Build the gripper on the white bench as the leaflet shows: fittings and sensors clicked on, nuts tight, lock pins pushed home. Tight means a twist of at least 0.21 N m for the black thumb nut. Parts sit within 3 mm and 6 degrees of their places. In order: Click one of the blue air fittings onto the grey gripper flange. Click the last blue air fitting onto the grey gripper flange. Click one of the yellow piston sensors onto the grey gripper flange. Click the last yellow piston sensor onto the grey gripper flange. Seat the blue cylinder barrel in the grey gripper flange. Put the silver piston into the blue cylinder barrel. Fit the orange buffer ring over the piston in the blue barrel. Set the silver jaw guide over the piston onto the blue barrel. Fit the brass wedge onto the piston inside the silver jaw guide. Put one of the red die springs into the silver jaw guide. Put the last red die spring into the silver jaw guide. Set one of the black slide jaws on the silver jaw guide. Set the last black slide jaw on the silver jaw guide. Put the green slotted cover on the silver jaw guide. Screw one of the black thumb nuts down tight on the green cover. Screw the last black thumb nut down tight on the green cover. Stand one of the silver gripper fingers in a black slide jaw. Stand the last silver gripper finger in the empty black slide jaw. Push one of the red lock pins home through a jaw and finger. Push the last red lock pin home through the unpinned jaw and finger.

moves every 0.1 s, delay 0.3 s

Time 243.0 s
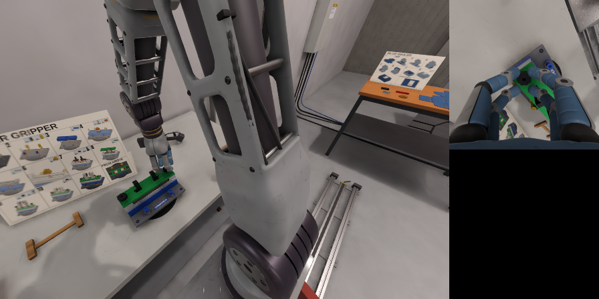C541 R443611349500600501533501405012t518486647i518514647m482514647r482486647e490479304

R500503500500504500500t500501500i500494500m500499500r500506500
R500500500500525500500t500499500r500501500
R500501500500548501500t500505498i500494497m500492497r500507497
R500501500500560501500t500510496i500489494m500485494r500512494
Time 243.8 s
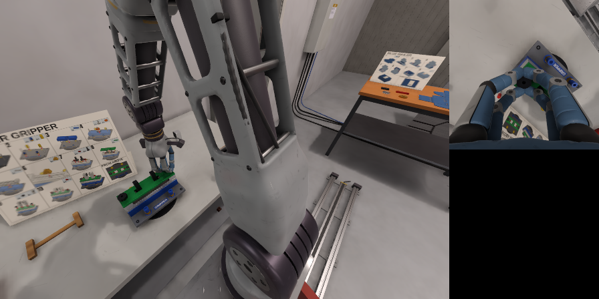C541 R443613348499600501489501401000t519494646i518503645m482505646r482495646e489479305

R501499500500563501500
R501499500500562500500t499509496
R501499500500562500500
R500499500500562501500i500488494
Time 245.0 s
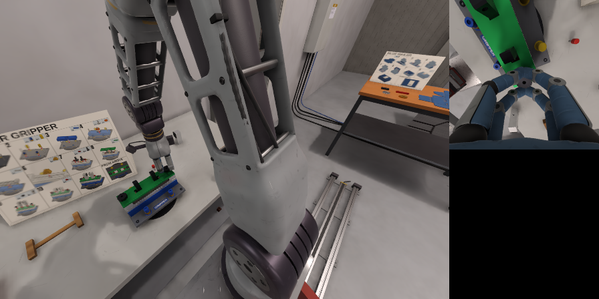C541 R443614349500600501467499594000t519496646i518503645m482504646r482498645e488480305

R500499500499562500500i500487493r500513493
R500499500499562501500
R500500500500562501500t499510495
R500499499500563500500
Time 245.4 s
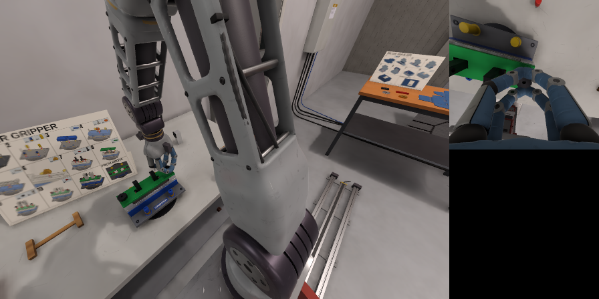C541 R443614349500600501553499585000t519496645i518502645m482504646r482498645e488479305

R500499499500563500500
R500500500500562501500
R500499500500558501500
R500499500500538500500
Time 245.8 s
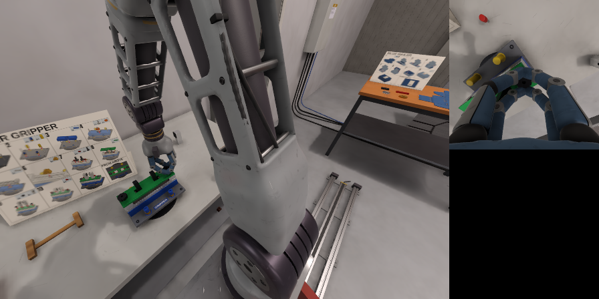C541 R443614348500600500599500510000t519496646i518502645m482504646r482498645e488480305

R500500500500515500500
Rt499509496i500490495m500487494r500511495
R500499500t499507497i500492496m500489495r500508496
hold
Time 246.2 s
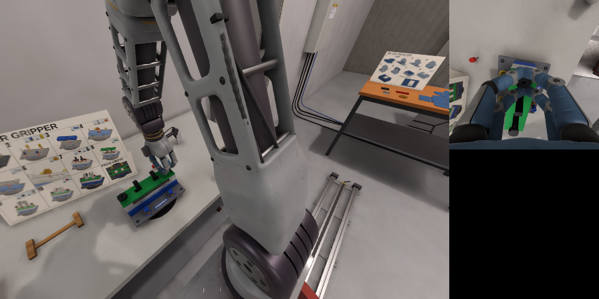C541 R443614348500600501585501447000t519495646i518502645m482504646r482498645e488480305

Rt499503498i500496498m500494497r500504498
Rt499496500i500505500m500503499r500495500
Rt499491500i500511501m500509500r500490501
Rt499490501i500512502m500510501r500489501
Rt499492501i500512502m500510501r500489502
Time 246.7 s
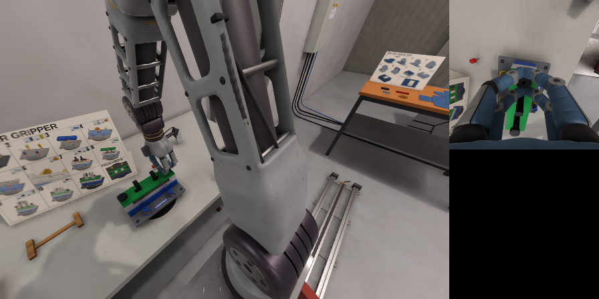C541 R443614348500600501584501446000t519496646i518502645m482504646r482497645e488479305

Rt500497501m500505501r500492501
Ri500502500m500501500r500498500
Rt500501500i500499500r500501500
R500495500
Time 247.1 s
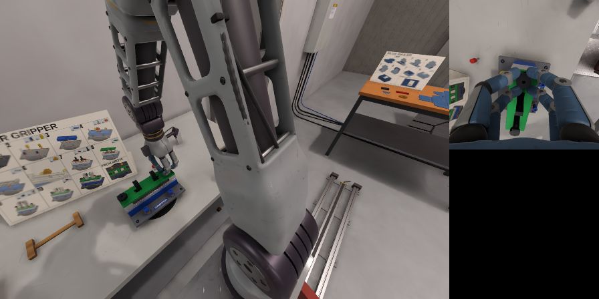C541 R443613349500600501584501447011t518486647i518513647m482513647r482487646e488479305

R500491500500496500500
R500493500500475500500i500499500
R500498500500452499500
R500500500500441499500
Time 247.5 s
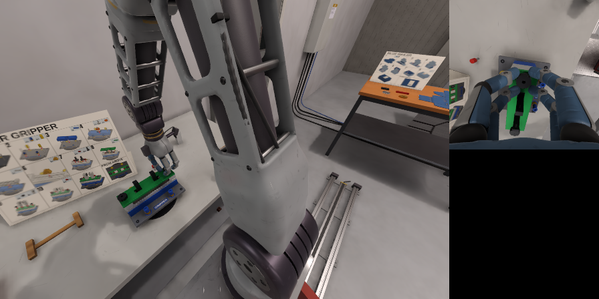C541 R443613348500600501584501447013t518486647i518515647m482514647r482485647e489479305

R500500500500438499500
R500500500500438500500
R500500500500438500500
R500500500500438500500
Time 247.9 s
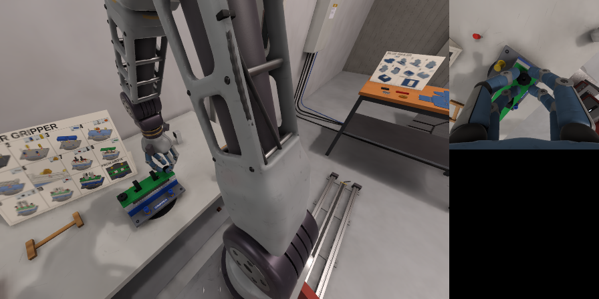C541 R443611349500600501600500500012t518486647i518514647m482514647r482486647e490479304

R500500500501437499500
R500500500501437500500
R500500499500438500500
R501500500500438499500
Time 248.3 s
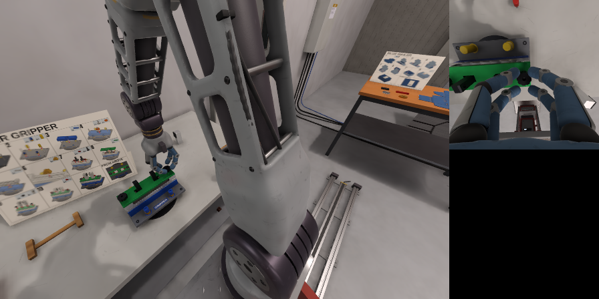C541 R443611349500600500562500578012t518486647i518514647m482514647r482486647e490479304

R500500500500438499500
R500500500500438499500
R500500500500438500500
R500500500500438500500
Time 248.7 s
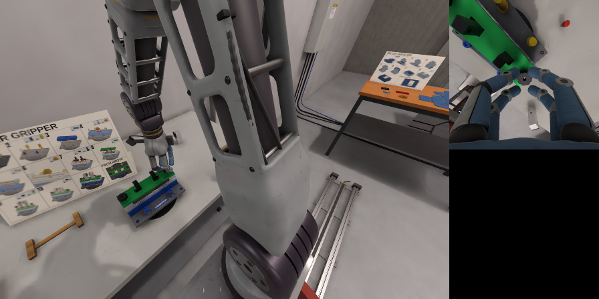C541 R443611348500600501478499597012t518486647i518514647m482514647r482486647e490479304

R500500500501438500500
R500500500501437499500
R500500500500437499500
R500500500500438499500
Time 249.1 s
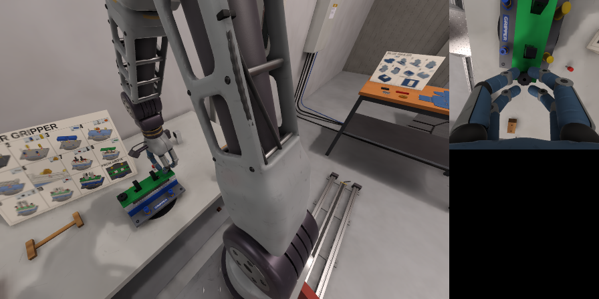C541 R443611348500600500410499544012t518486647i518514647m482514647r482486647e490479304

R500500500500438500500
R500500500501438500500
R500500500501438499500
R500500500501438499500
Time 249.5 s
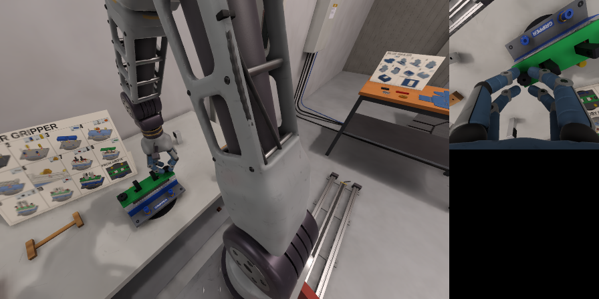C541 R443611348500600500410500456012t518486647i518514647m482514647r482486647e490479304

R500500500500437499500
R500500500500437499500
R500501500500442499500t500502500i500498500m500498500r500502500
R500505500500463500500t500506500i500495500m500495500r500505500
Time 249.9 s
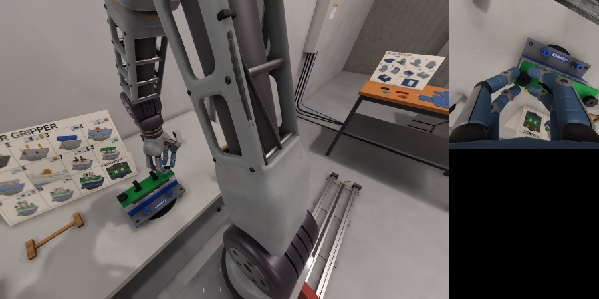C541 R443611348500600501478501403012t518486647i518514647m482514647r482486647e490479304

R500508500i500495500r500505500
R501507500500498500500t500506500i500495500m500495500r500505500
R501503500500504500500t500506500i500494500m500495500r500506500
R500501500500525500500t500503500i500497500m500499500r500501500
